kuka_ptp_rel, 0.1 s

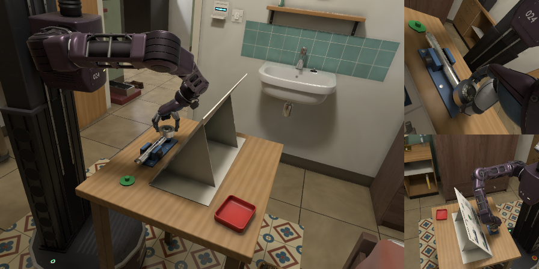R joints 101 8 -126 92 -43 74 52, 357 -3 861, -1 1 -100, -99 -17 1, 53, tips 10 5 104, 21 71 105, 6 71 105, -8 34 48, -18 35 43. Torso joints 632. Base. Camera 541 -870 1356, -5 87 -50, 99 11 9

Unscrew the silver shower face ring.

PTP_REL {A1 1.50, A2 -3.81, A3 -1.78, A4 0.46, A5 -2.38, A6 1.67, A7 -7.47}
GRIP(36.8)
SET_thumb({thumb_x 3.3, thumb_y 15.0, thumb_z -8.1})
SET_index({index_x -1.0, index_y -7.8, index_z -3.0})
SET_middle({middle_x -0.2, middle_y -6.9, middle_z -2.9})
SET_ring({ring_x -1.0, ring_y 0.7, ring_z 0.3})
